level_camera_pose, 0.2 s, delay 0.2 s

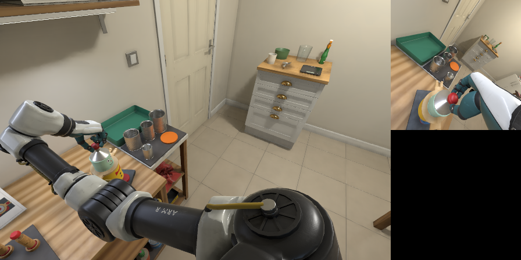R -363 453 453, 0 100 0, 48 0 88, 19, tips 11 29 125, 21 65 127, 4 61 125, -10 40 66, -21 39 60. Base. Head -51 39. Camera 1510, 1 64 77, 100 -1 0
R409613363500600500548500588019t500500500i500500500m500500500r500500500l500500500 B500500500 E500500

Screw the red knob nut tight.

R409613363500600499579500562003t510522493i500492498m501496498l499500500
